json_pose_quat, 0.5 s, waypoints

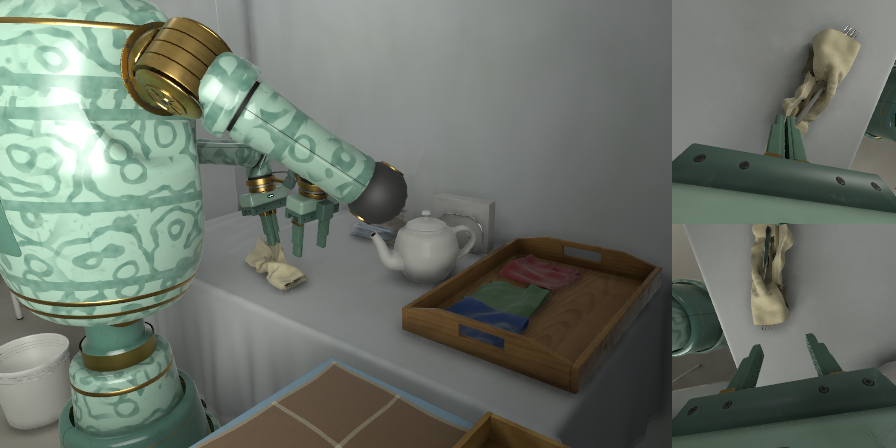R 394 -92 97, -1 18 -98, 100 1 -1, 60. L 428 71 65, 1 -18 -98, -100 -1 -1, 2. Base. Camera -332 -884 495, 68 66 -31, 69 -72 -5
{"right": {"position": [0.394, -0.092, 0.097], "rotation": [0.067, -0.703, -0.706, -0.062], "gripper": 0.060}, "left": {"position": [0.428, 0.071, 0.065], "rotation": [0.061, 0.706, -0.702, 0.068], "gripper": 0.002}, "base": [0.000, 0.000, 0.000]}

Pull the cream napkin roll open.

{"left": {"position": [0.444, 0.076, 0.095], "gripper": 0.004}}
